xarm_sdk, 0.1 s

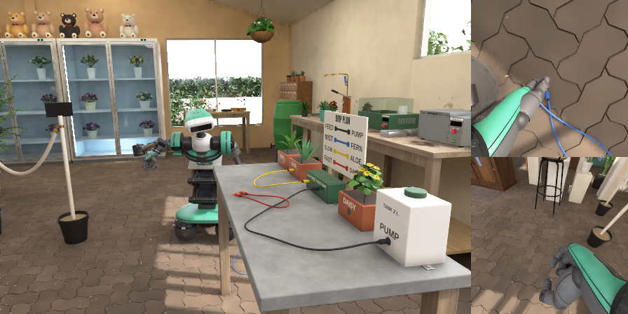R 535 -317 751, 42 20 -88, 9 -98 -18, 13, tips 17 27 107, 17 67 108, 6 43 75, -10 40 66, -21 39 60. L 290 341 111, 80 9 -59, 60 -9 80, 30, tips 56 -104 74, 27 -143 96, 4 -154 101, -17 -145 97, -40 -123 85. Base. Camera 2789 423 1324, -98 -6 -21, -5 100 -2
right.set_servo_cartesian([535.5, -316.9, 751.2, -168.6, -25.5, 0.2])
right.set_gripper_position(117)
right.move_thumb(17.4, 26.9, 106.6)
right.move_index(17.2, 66.8, 107.9)
right.move_middle(6.5, 43.3, 74.5)
right.move_ring(-9.8, 39.8, 66.0)
right.move_little(-21.5, 38.9, 59.9)
left.set_servo_cartesian([289.7, 341.2, 110.7, 126.7, -7.2, 90.8])
left.set_gripper_position(264)
left.move_thumb(55.8, -103.8, 74.0)
left.move_index(26.7, -143.5, 96.3)
left.move_middle(3.7, -153.7, 101.5)
left.move_ring(-17.1, -145.2, 97.4)
left.move_little(-39.9, -123.1, 85.0)
base.move(0.0, 0.0, 0.0)

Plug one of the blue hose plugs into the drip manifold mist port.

right.set_servo_cartesian([535.4, -317.0, 751.3, -168.6, -25.5, 0.2])
right.move_thumb(17.3, 26.7, 106.7)
right.move_index(16.8, 67.2, 108.2)
right.move_middle(5.8, 44.0, 74.7)
right.move_ring(-9.9, 39.9, 66.6)
right.move_little(-21.3, 38.8, 59.9)
left.set_servo_cartesian([291.6, 343.4, 110.3, 127.0, -9.6, 83.6])
left.set_gripper_position(266)
left.move_thumb(55.4, -103.8, 74.6)
left.move_index(27.3, -143.9, 96.1)
left.move_middle(3.6, -153.7, 101.5)
left.move_ring(-17.9, -145.1, 97.5)
left.move_little(-39.7, -123.0, 85.1)
base.move(0.0, -0.1, 0.0)
